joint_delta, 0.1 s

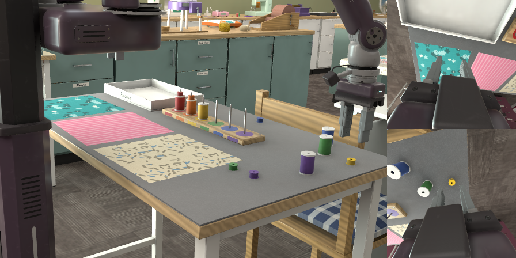R joints 32 74 -2 74 0 35 -31, 483 -448 72, -1 1 -100, -1 -100 -1, 40. L joints 35 24 33 112 0 12 -36, 312 361 160, 0 0 -100, -1 -100 0, 46. Torso joints 814. Base. Camera -456 -1074 378, 58 76 -28, 80 -60 3

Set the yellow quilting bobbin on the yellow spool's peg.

R501534504473499484500500 L500500500500499500501500 B500500500
